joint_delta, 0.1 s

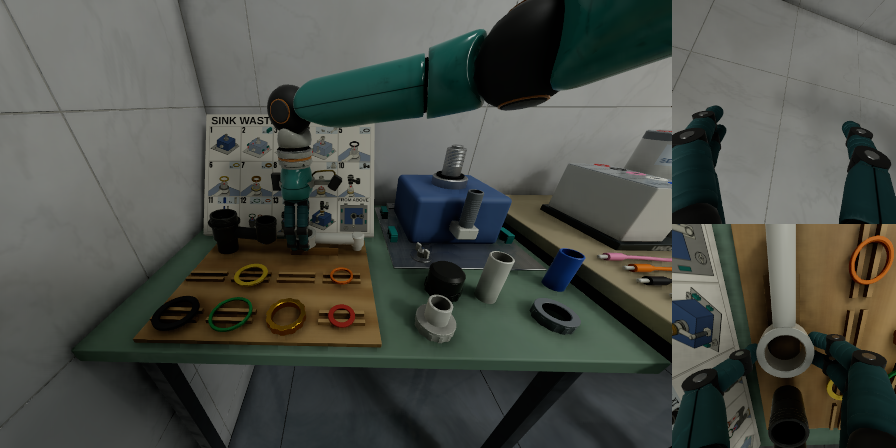R joints 81 40 -66 68 75 -82 -107, 577 -163 32, 0 -1 -100, -88 47 0, 50, tips 0 -33 145, 12 34 146, -12 33 147. L joints 165 -17 43 58 98 104 -166, 357 34 901, 91 40 -10, 0 -22 -97, 126, tips 0 75 145, 12 -74 147, -12 -74 147. Torso joints 445. Base. Head -27 29. Camera 186 -42 278, 78 -40 -48, -46 -89 0

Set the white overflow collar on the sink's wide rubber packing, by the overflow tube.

R503508504510503492507485t500523494i500482496m500482496 B500500500
